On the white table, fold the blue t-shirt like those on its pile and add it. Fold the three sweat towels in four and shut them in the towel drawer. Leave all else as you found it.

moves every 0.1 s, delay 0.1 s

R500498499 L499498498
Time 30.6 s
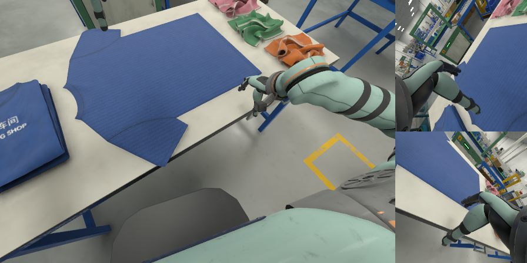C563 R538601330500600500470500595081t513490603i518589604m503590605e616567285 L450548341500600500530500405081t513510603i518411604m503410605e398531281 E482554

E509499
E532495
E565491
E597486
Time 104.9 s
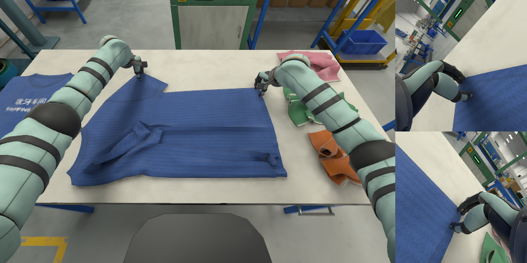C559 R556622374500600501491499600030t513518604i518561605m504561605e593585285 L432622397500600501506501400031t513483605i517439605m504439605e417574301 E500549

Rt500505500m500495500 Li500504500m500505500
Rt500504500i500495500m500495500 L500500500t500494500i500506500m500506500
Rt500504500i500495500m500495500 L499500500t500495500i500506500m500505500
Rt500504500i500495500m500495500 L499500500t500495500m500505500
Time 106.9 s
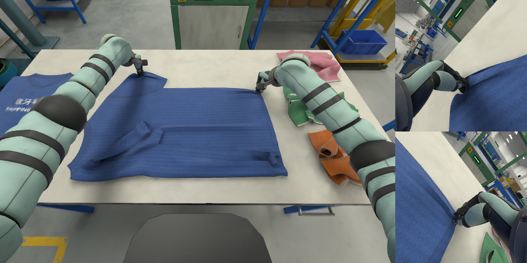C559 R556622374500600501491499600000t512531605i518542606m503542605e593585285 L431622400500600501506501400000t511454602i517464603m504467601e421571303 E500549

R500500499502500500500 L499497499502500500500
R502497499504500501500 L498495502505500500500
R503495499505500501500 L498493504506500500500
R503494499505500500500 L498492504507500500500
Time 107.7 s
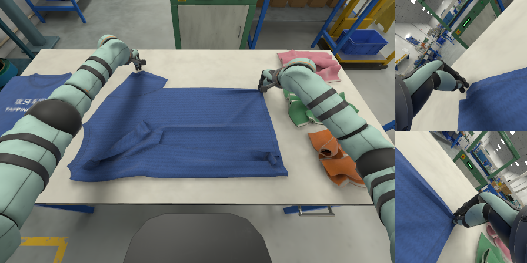C559 R558619374499599513491487599000t512531605i518542606m503542605e596587281 L430619404500599516506516401000t511454602i518464603m504467601e418573302 E500549

Lt502509503i500495502m499491505
hold
R500498499 Lt501510503i500495501m499491504
Lt501506502i500499500m499492504
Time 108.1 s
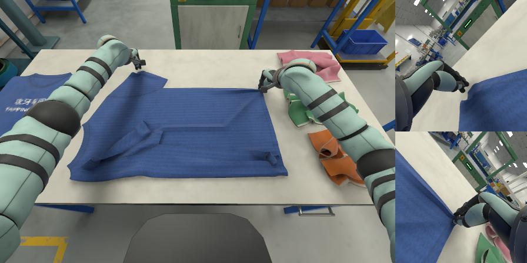C559 R558619374499599514491486599000t512531605i518542606m503542605e597587280 L430618405500599517506517402000t511456602i518459605m504467601e417573301 E500549

L500498498t501507502i501499500m498491505
Lt500507502
Lt500508502i501498501
Li501498501m497491506
Lt499507502i502498501
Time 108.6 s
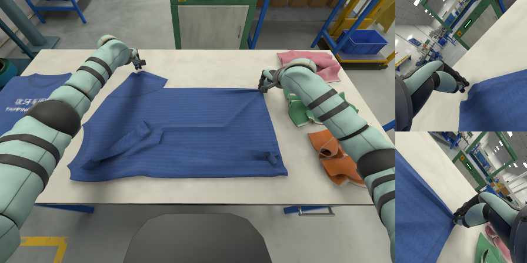C559 R558619374499599514491486599000t512531605i518542606m503542605e597587280 L430618405500599517506517402000t511456602i519460605m504467600e417573301 E500549

Lt499507502
Lt498507502
hold
Lt497507502i501498501
Lt497507501m497492505
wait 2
Lt497505501
Li502498500
Lm496492505
Lt496505501
hold
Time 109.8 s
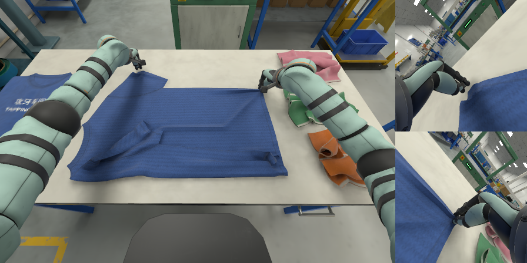C559 R558619374499599514491486599000t512531605i518542606m503542605e597587280 L430618405500599517506517402000t512457600i521461604m504467600e417573301 E500549

hold
L500498497499500500500t496506501i502496502m496490506
Lt495516502i503487503m495482507
L500498496499500500500t495529502i503475504m495472507
L500498496498500500500t495530503i502473503m495470506
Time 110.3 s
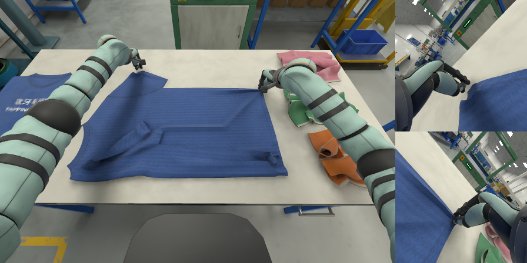C559 R558619374499599514491486599000t512531605i518542606m503542605e597587280 L430618404500599516506516401003t510467601i524450607m500454606e417573301 E500549

L500498495497500500500t498524501i499481501m499482501
L500497495497500500500t501512500i498488499m500489499
L500497495497500500500t502506501m501493499
L501497495497500500500t502502501i498497499m502496499
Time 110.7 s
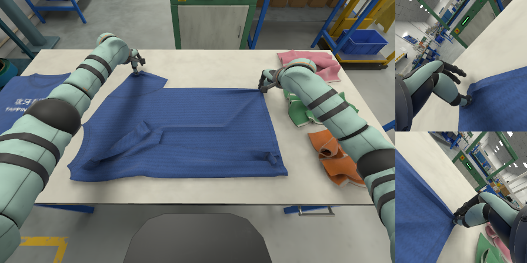C559 R558619374499599514491486599000t512531605i518542606m503542605e597587280 L430618403500599512506512401044t508489602i523431608m499435607e417572302 E500549

L500498495497500500500t502500501i497501499
L500498495497500500500i497503499m503499500
L501497495497500500500i498503499m502500500
L501497495497500500500t501499501i499501499
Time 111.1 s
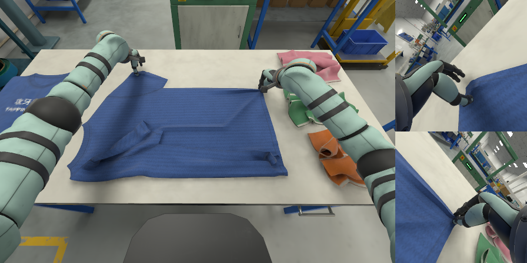C559 R558619374499599514491486599000t512531605i518542606m503542605e597587280 L430618402500600507506507400046t511490604i520431607m502432606e418571302 E500549

L500498495497500500500i499500499
L500498495497500499500t501500500
Lt502499500i499500499m501500499
L500497497499500500500
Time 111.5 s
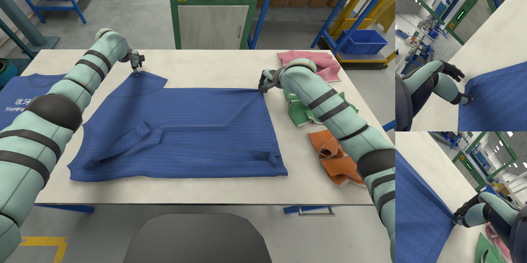C559 R558619374499599514491486599000t512531605i518542606m503542605e597587280 L430618401500600502506502400045t511489604i519432606m503433606e419570303 E500549

hold
L500498497
hold
hold
L500501497
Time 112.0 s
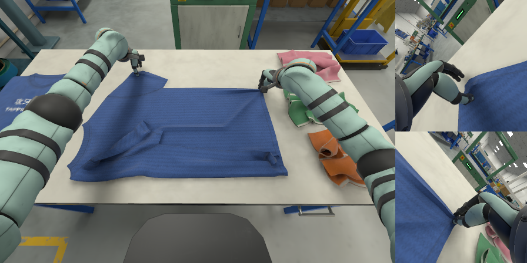C559 R558619374499599514491486599000t512531605i518542606m503542605e597587280 L430618400500600502506502400044t513489604i518432605m504433605e419570303 E500549

L500504497
L500505498
L500506497
L500505497
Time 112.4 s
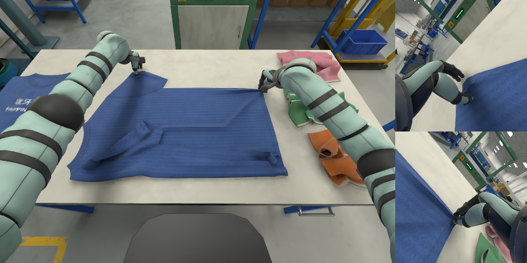C559 R558619374499599514492486599000t512531605i518542606m503542605e597587280 L430621400500600502505502400044t513489604i518432605m504433605e420571303 E500549

L499504497
L499502497500500501500
hold
hold
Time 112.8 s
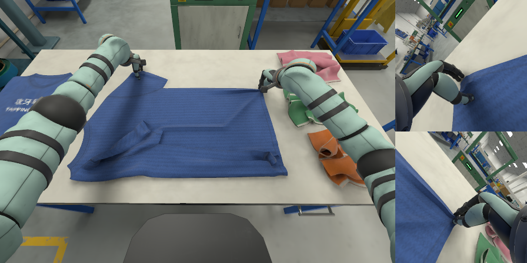C559 R558619374499599514492486599000t512531605i518542606m503542605e597587280 L430622400500600502505502400044t513488604i518432605m504433605e421571303 E500549

hold
L500501497t499498500i500503500m500502500
L500501496t500495500i500505500m500505500
L499501495
L499501495i500505500m500505500
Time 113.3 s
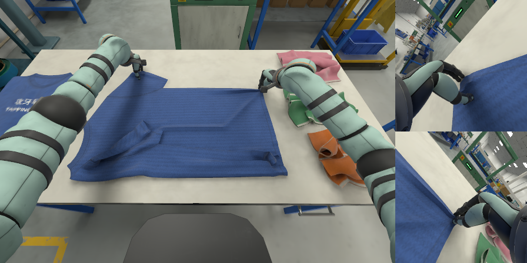C559 R558619374499599514492486599000t512531605i518542606m503541605e596587280 L430622400500600501505501400040t512487604i518434605m504434605e421571303 E500549

L499501495t500496500i500504500m500505500
Li500504500
L499501496t500497500i500504500m500504500
L499501495t500497500i500504500m500504500
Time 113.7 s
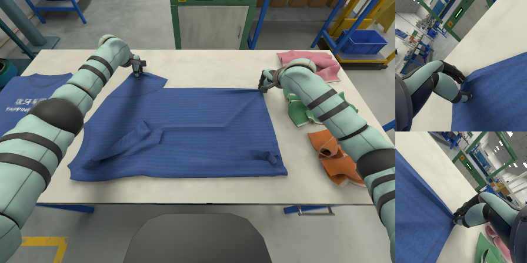C559 R558619374499599514492486599000t512531605i518542606m503541605e596587281 L430622399499600501505501400031t513483604i518440605m504440605e419572302 E500549

L499501495i500504500m500504500
L499501496t500497501i500504500m500504500
L500501496i500504500m500504500
L500501495t500498501i500504500m500505500
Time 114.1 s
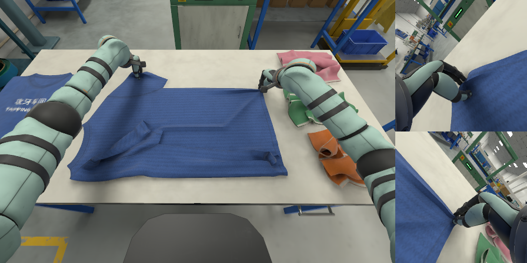C559 R558619374499599514491486599000t512531605i518542606m503541605e596587280 L430622398499600502505502400022t513479604i518445605m504445605e417574301 E500549

L499501495t500496500i500504500m500505500
L499501496t500496500i500504500m500505500
L499501496i500505500m500505500
L499501496t500497500i500505500m500505500
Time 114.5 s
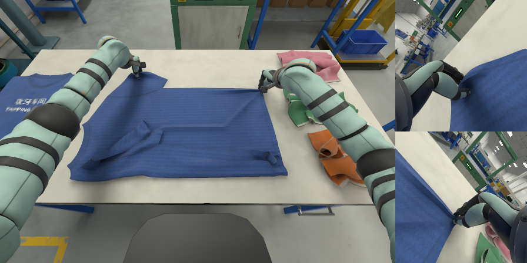C559 R558619374499599514492486599000t512531605i518542606m503541605e596587280 L430622397499600502505502400012t513475604i518449605m504451605e415575300 E500549

Lt500496500i500505500m500505500
Li500505500m500505500
Lt499496500i500505500m500505500
Lt500496500i500506499m500506499
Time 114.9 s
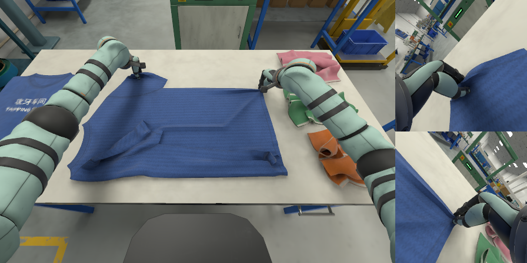C559 R558619374499599514492486599000t512531605i518542606m503541605e596587281 L430622396499600502505502400004t513472604i518455606m504456606e415575300 E500549

Lt500495500i500506498m500506499
Lt500497499i499503499m500502499
Lt500490497i499507498m500504498
Lt501484494i498510496m500506496
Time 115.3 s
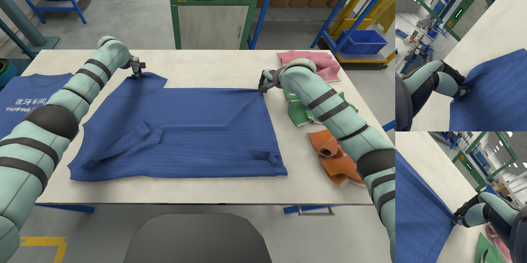C559 R558619374499599514492486599000t512531605i518542606m503541605e596587281 L430622397499600502505502400002t513472605i518457606m504458606e415575300 E500549

Lt501482494i498512495m500507496
hold
Lt502483494
L499501497
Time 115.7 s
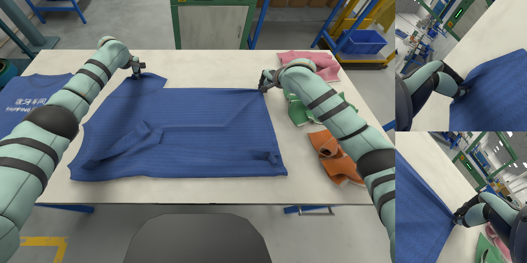C559 R558619374499599514492486599000t512531605i518542606m503541605e596587281 L430622397500600502505502400000t511471605i514458605m502459606e415575300 E500549

L499497496502500500500
L499493496504500500500
L499489496505500500500
L499488495506500500500
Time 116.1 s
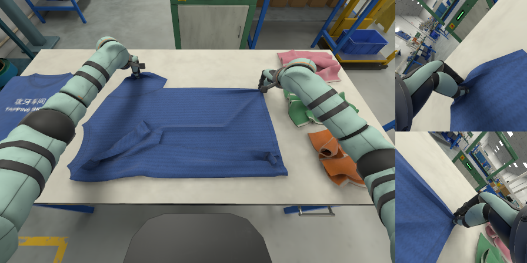C559 R558619374499599514491486599000t512531605i518542606m503541605e597587280 L430621396499600505506505400000t511471605i514458605m502459606e412577298 E500549

L500488495506500500500
L500489495505501500500
hold
L499497498501500500500
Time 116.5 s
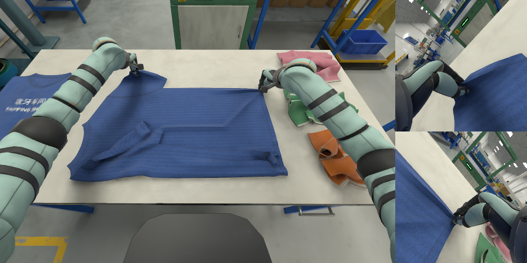C559 R558619374499599514491486599000t512531605i518542606m503541605e597587280 L430616394499599513505513401000t511471605i514458605m502459606e407579295 E500549

L500498499
hold
hold
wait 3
R500497498501500500500 L500496496501500500500
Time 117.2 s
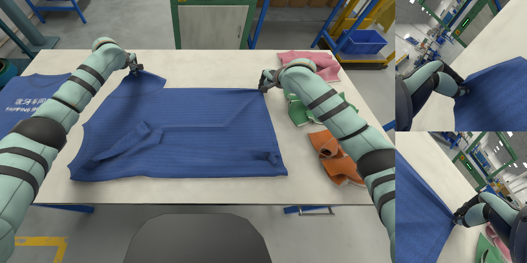C559 R558619374499599514491486599000t512531605i518542606m503541605e597587280 L430616394499599514505514401000t511471605i514458605m502459606e407579295 E500549

R500496498503500500500 L500492492503500500500e491501495
R500495497505501501500 L500488488505501500500
R501493495507501501500 L499486485506501500500
R501492494508501500500 L499485483507501500500
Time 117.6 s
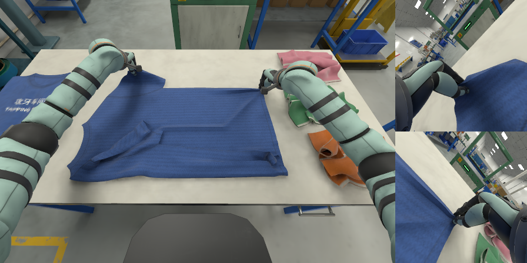C559 R558618373498598519492481598000t512531605i518542606m503541605e598588278 L430613391499598519504519402000t511471605i514458605m502459606e403580292 E500549

R501494494508501500500 L500485481508501500500
R500494494508501501500 L500485480508501500500
R500493494508501501500 L500486479508501500500
R500494493507501500500 L500487479507501500500
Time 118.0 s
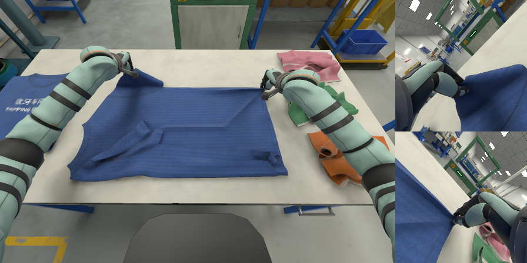C559 R558615372498595531494469595000t512531605i518543606m503541605e600591274 L430606383499595531503531405000t511471605i514458605m502459606e395584285 E500549

R500495492506501500500 L500487479506502500500
R501495493506500500500 L500489480505502500500
R501495493506500500500 L500491482505501500500
R500496494504501500500 L500493486504501500500
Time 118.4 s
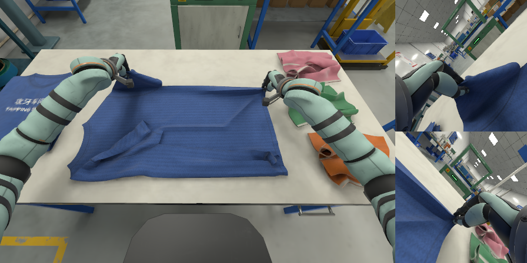C559 R558613369498592540495460591000t512531605i518543606m503541605e601594269 L430601375499592540501540408000t511471605i514458605m502459606e388587277 E500549

R500498496503501501500 L500494490503501500500
R500498498 L500496494
hold
L500499499
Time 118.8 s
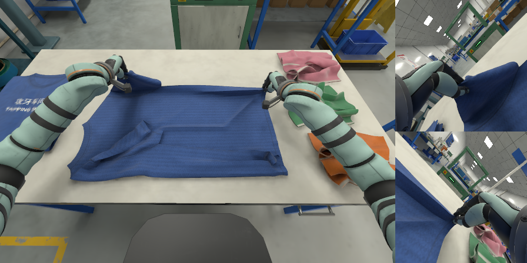C559 R558612368497590544496456590000t512531605i518543606m503541605e601595267 L430600372500590544500544410000t511471605i514458605m502459606e386588274 E500549

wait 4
L500499500
hold
hold
L500498499
hold
B499500500
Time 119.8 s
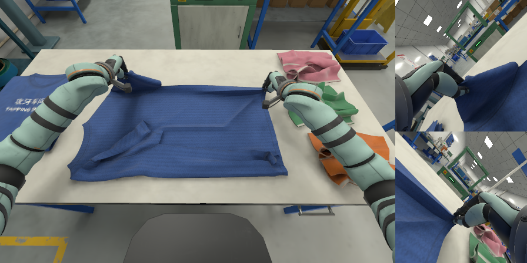C559 R558612368497590544496456590000t512531605i518543606m503541605e601595267 L430600372500590543500543410000t511471605i514458605m502459606e386588274 E500549

B491500500
B476500500
B462500500
B454500499
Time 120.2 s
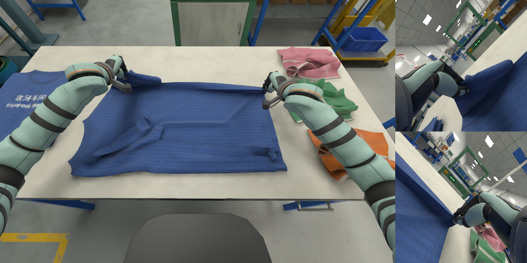C559 R558613366497590543496457590000t512531605i518543606m503541605e601595265 L430601370500590543500543410000t511471605i514458605m502459606e386587272 E500549

B452500499
B457501500
B469501500
B485500500
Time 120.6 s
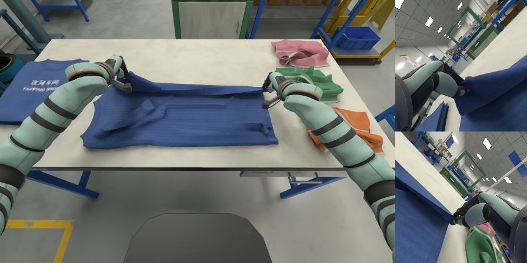C558 R558612369497590544496456590000t512531605i518543606m503541605e601596271 L430599373500590544500544410000t511471605i514458605m502459606e386588278 E500549

hold
hold
hold
hold
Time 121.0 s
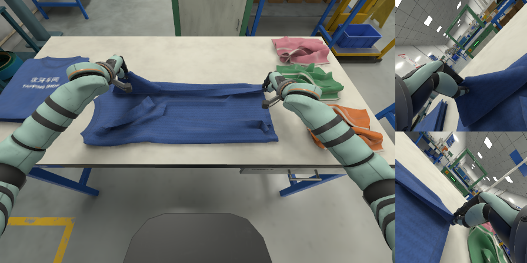C559 R558613368497590543496457590000t512531605i518543606m503541605e601595266 L430601372500590543500543410000t511471605i514458605m502459606e386588273 E500549

hold
hold
hold
hold
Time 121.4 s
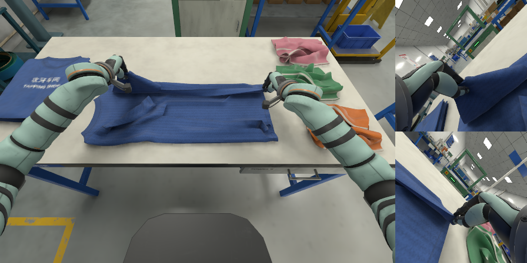C559 R558612368497590544496456590000t512531605i518543606m503541605e601596267 L430600372500590544500544410000t511471605i514458605m502459606e386588274 E500549

hold
hold
R500498497 L500499494
R500499497501500500500 L500500489501500500500
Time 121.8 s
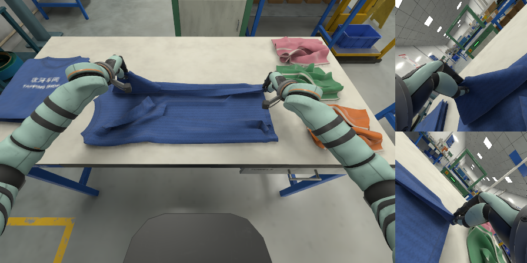C559 R558612368497590544496456590000t512531605i518543606m503541605e601595267 L430600372500590543500543410000t511471605i514458605m502459606e386588274 E500549

R500500496502500500500 L500501485502500500500
R500501495502500500500 L500503482502500500500
R500502494502500500500 L500505479502500500500
R500502494503500500500 L499507477502500500500
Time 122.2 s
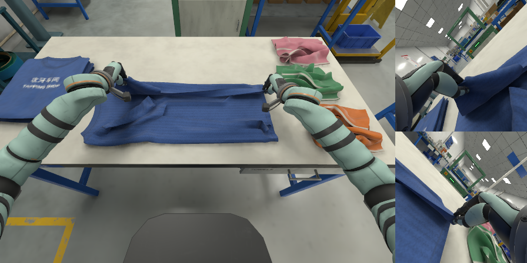C559 R558613367497589546496454589000t512531605i518543606m503541605e601597265 L430602365500589546500546411000t511471605i514458605m502459606e384590269 E500549

R500502494 L499508476503500500500
R500502494502499500500 L500508477
R500502495 L501510478501499500500
R500503495501500500500 L500511479501500500500
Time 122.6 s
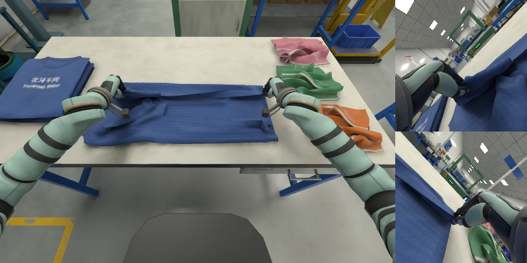C559 R558615365497587549495451587000t512531605i518543606m503541605e602598262 L430606355500587549500549413000t511471605i514458605m502459606e382595259 E500549

R500503495 L500511481501500500500e496504483
R500502495501500500500 L500510483
R500502496 L500508487
L500505491
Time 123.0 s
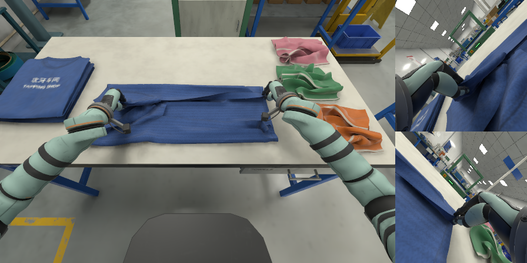C559 R558617363497587550495450587000t512531605i518543606m503541605e602600259 L430611347500587550500550413000t511471605i514458605m502459606e381597251 E500549

L500502495
R500499499
L500499499
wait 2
R500499498 L500499497
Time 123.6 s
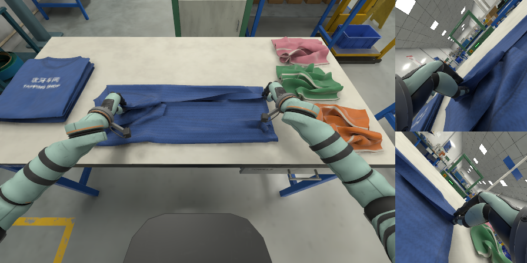C559 R558617363497587550495450587000t512531605i518543606m503541605e601600259 L430613346500587550500550413000t511471605i514458605m502459606e380598249 E500549

R500500496 L500500494
R500500495 L501500491
R500499494 L501501488
R500500493 L500502487499500500500
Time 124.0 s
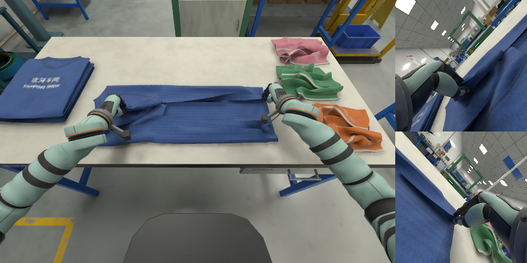C559 R558618362497587550495450587000t512531605i518543606m503541605e602601258 L430613344500587550500550413000t511471605i514458605m502459606e380599247 E500549

R501501492 L500502486
R501501492 L501502486499500500500
R500501493 L501502485499500500500
R500501493 L500501486499500500500
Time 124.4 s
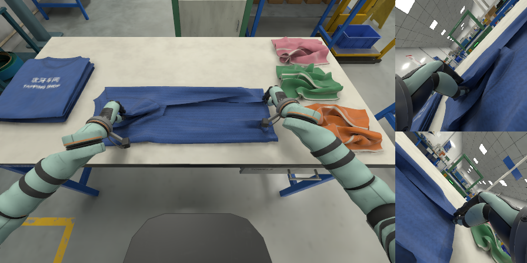C559 R558618359497587550495450587000t512531605i518543606m503541605e602602255 L430615338500587548500548413000t511471605i514458605m502459606e380599242 E500549

R500501493 L500501488499500500500
R500500495 L500501491
R500500497 L500501494
R500499498 L501499496
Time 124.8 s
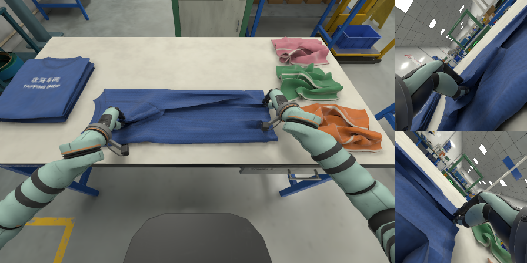C559 R558619356497587550495450587000t512531605i518543606m503541605e602602253 L430616333500588547500547412000t511471605i514458605m502459606e379600238 E500549

hold
L500499499
hold
hold
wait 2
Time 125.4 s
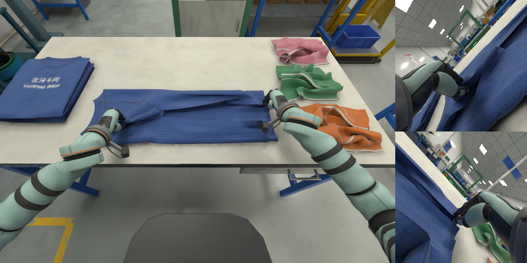C559 R558620356497587550495450587000t512531605i518543606m503541605e602602253 L431616332500588547500547412000t511471605i514458605m502459606e379600238 E500549

R500498499t504532484 L500497500e497497504
R500496500t503522490i498487494m500497497 L500496500t502490497i503505498m501500499
R500496501t501502497i500504499m500510500 L500496500t502502499i503493500m501489500
R500496501t500488499i500516500m500519501 L500495500t501511500i503483500m500479501
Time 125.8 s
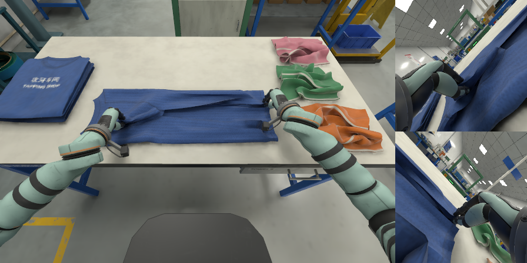C559 R558619356497587550495450587000t512531605i520542606m503542605e603602253 L431615332500588547500547412001t512471605i516457605m503458606e378599238 E500549

R500496501t500485499i499520500m501515500 L500495500t500513500i501483500m501482500
R500495501t500484500i498518499m501513500 L500496500i501485499
R500495501t500493500i498508499m500505499 L500496500t500505500i500494500m501497499
R500496500i499501500 L500496499
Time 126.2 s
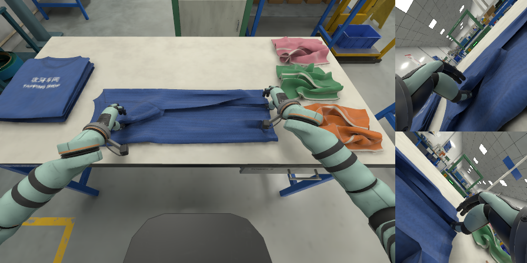C559 R558618357497587550495450587030t512518604i518561605m504560605e603602254 L430614333500588547500547412030t512482604i518440605m503439606e378599239 E500549

R500497500 L500497499
hold
hold
hold
R500494494 L500493494499503500500
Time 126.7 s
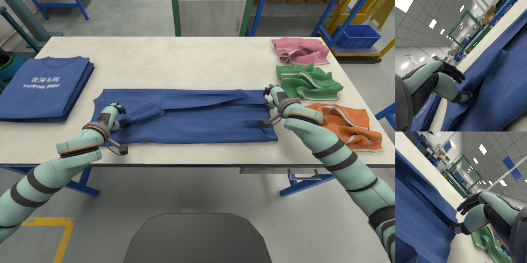C559 R558617358497587550495450587031t513517604i518561605m503561605e603601255 L430613333500588547500547412031t513483604i518439605m504439605e378598239 E500549

R501489490498500500500 L501488489498505500500
R502485490496498499500 L502485489496507500500
R503482492495496499500 L502482492495510501500
R504481497493493498500 L503481496494511502500
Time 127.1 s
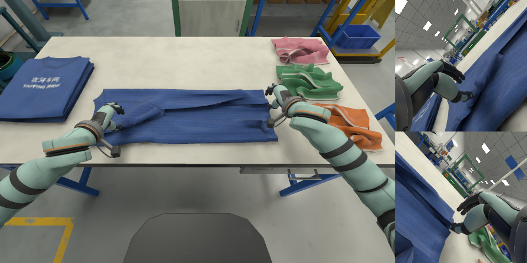C559 R559612354497589546493454588031t513517604i518561605m503561605e605599254 L431609329503590543492543410031t513483604i518439605m504439605e374593240 E500549

R506481500491491498500 L504481499492511503500
R508480501491490498500e521460514 L505480501491512503500
R509480501491489497500 L506481501492512503500
R510481500491489497500 L507482500492512502500
